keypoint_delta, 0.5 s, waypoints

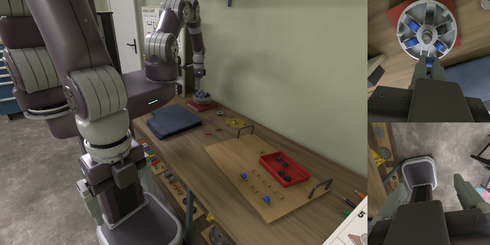R -117 319 237, 0 100 0, -72 0 -70, 94. L 91 418 1145, 0 100 -1, 3 -1 -100, 14. Base. Camera 555, 0 51 86, 100 -1 0

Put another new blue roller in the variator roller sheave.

R500500500 L497525508501501516500500489 B500500500
